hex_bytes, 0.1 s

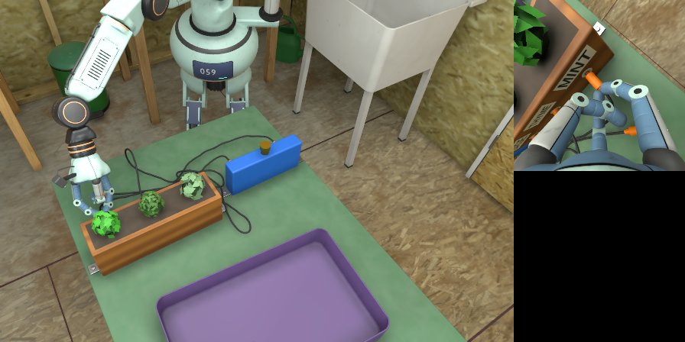R -344 865 576, 21 81 -55, -60 55 58, 17, tips 0 28 101, 7 7 142, -10 5 145. Base. Camera 1723, 3 77 64, 100 -4 0

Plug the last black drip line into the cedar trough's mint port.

8007E280F8207F47F1FA6800800800800800800800800800800800800
